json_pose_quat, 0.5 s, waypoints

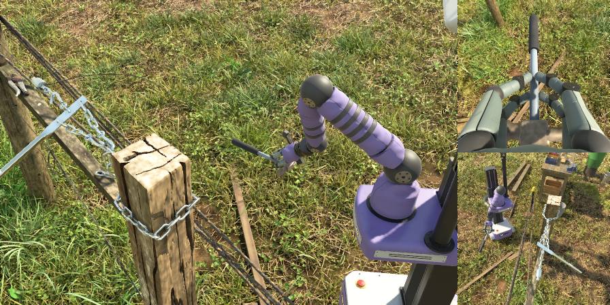R 453 -309 741, 57 -45 -69, -62 -79 0, 3, tips 18 -10 146, 18 10 147, -18 13 143, -18 -13 143. Camera 468 1170 1917, 10 -78 -61, -99 -11 -1
{"arm": {"position": [0.453, -0.309, 0.741], "rotation": [0.129, 0.870, -0.299, 0.370], "gripper": 0.003, "thumb": [0.018, -0.010, 0.146], "index": [0.018, 0.010, 0.147], "middle": [-0.018, 0.013, 0.143], "ring": [-0.018, -0.013, 0.143]}}

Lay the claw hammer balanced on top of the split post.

{"arm": {"position": [0.453, -0.308, 0.787], "gripper": 0.004, "index": [0.018, 0.009, 0.147], "middle": [-0.018, -0.002, 0.136], "ring": [-0.018, 0.003, 0.136]}}
